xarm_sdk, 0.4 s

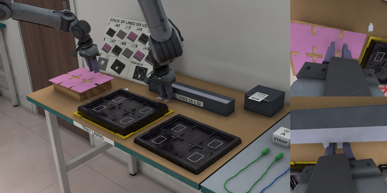R 380 -60 23, 22 3 -97, 15 -99 0, 26. L 268 299 102, 21 0 -98, 0 -100 0, 24. Base. Camera -727 -1087 732, 62 66 -42, 70 -71 -7
right.set_servo_cartesian([380.3, -60.0, 23.3, -179.9, -13.0, 8.4])
right.set_gripper_position(231)
left.set_servo_cartesian([267.7, 299.4, 102.3, 179.9, -12.1, -0.1])
left.set_gripper_position(214)
base.move(0.0, 0.0, 0.0)

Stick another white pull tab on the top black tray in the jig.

right.set_servo_cartesian([380.6, -60.4, 13.8, -180.2, -12.8, 7.7])
left.set_servo_cartesian([267.6, 299.5, 102.3, 179.9, -12.1, -0.1])
